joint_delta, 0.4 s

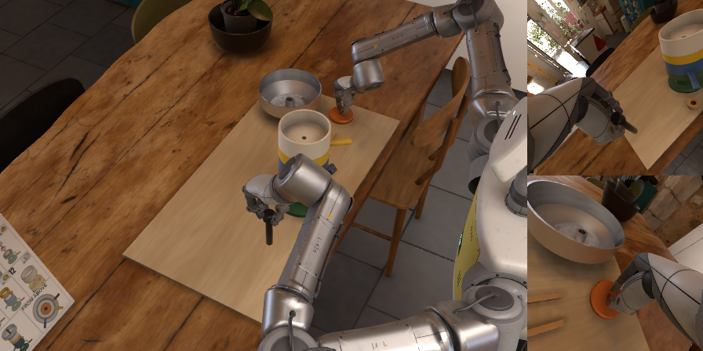R joints 89 101 -121 96 -121 44 -91, 489 -658 41, 0 0 -100, 57 -82 0, 1, tips 16 38 134, 17 63 135, 7 47 77, -11 44 69. L joints 86 54 -59 131 72 -82 67, 550 31 304, -1 0 -100, -87 50 1, 20, tips 15 -30 134, 26 -66 136, 7 -66 135, -11 -47 60. Torso joints 643. Base. Camera 314 924 1396, 18 -67 -72, -97 -25 -1

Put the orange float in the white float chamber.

R504506503502504505492499t501511496i502489496m500500496r500500495 L500500500500500500500485t495479493i498510497m499510496r500501500 B500500500
